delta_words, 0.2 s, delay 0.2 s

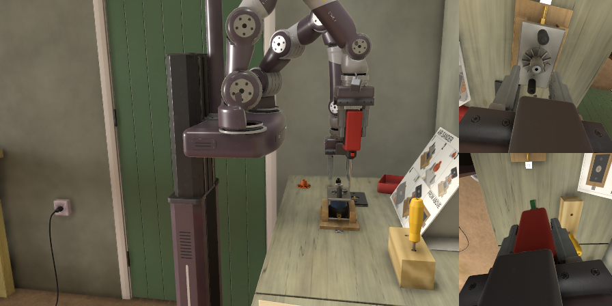R 325 196 1101, -1 100 1, 100 1 -6, 46. L 343 369 1282, 0 100 1, -98 0 21, 46. Base. Camera 518, -1 22 98, 100 3 0

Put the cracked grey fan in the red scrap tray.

R right 1 up 1 close 10 L left 2 down 31 near 3 tipaway 0 B500500500
